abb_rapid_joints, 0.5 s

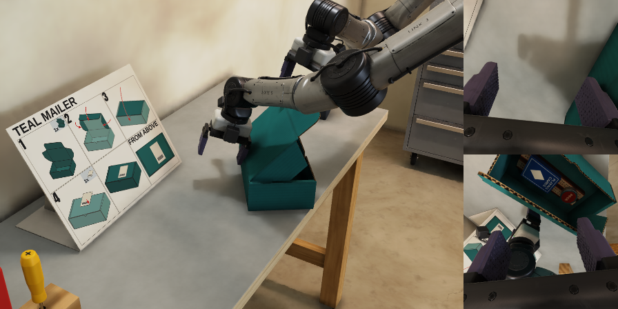R joints 34 6 -56 104 21 -103 0, 453 41 260, 29 9 -95, -85 48 -21, 80. L joints 50 12 -73 52 37 -62 -27, 631 129 90, 30 9 -95, -91 -27 -31, 93. Torso joints 601. Base. Camera 348 1280 778, 19 -84 -50, -98 -22 1
T_ROB_R: MoveAbsJ [34.0,5.9,-56.1,103.9,21.2,-103.4,0.0], vmax, fine, tool0;
T_ROB_R: g_MoveTo 79.7;
T_ROB_L: MoveAbsJ [49.6,12.5,-72.9,52.2,36.9,-62.2,-26.8], vmax, fine, tool0;
T_ROB_L: g_MoveTo 93.0;
Set_torso [601.1];
Set_base [0.0,0.0,0.0];

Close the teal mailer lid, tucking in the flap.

T_ROB_R: MoveAbsJ [31.0,8.5,-58.7,107.4,15.7,-98.8,1.7], vmax, fine, tool0;
T_ROB_R: g_MoveTo 79.5;
T_ROB_L: MoveAbsJ [49.3,12.7,-73.0,52.8,36.9,-62.5,-26.4], vmax, fine, tool0;
T_ROB_L: g_MoveTo 94.0;
Set_base [0.2,0.0,0.0];
